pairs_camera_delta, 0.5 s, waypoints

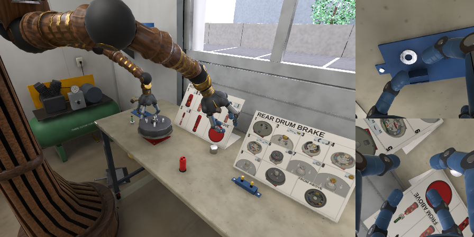R 232 20 885, 54 72 43, -63 1 77, 68, tips 0 -44 179, 44 0 178, 0 44 179, -43 0 178. L -212 -15 1363, 0 88 47, -97 -11 20, 36, tips 0 28 163, 146 0 158, 0 -28 163, -146 0 157. Base. Camera 653, 0 -88 -47

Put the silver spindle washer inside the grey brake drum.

R: position x=+0 y=+0 z=+0 grip=+1 thumb thumb_x=+0 thumb_y=+1 thumb_z=+0 index index_x=+0 index_y=+0 index_z=+0 middle middle_x=+0 middle_y=+0 middle_z=+0 ring ring_x=+0 ring_y=+0 ring_z=+0 | L: position x=+7 y=+23 z=+3 grip=-6 thumb thumb_x=+0 thumb_y=-4 thumb_z=+0 middle middle_x=+0 middle_y=+4 middle_z=+0 ring ring_x=+1 ring_y=+0 ring_z=+1 | base forward=+0 left=+0 turn_left=+0.0
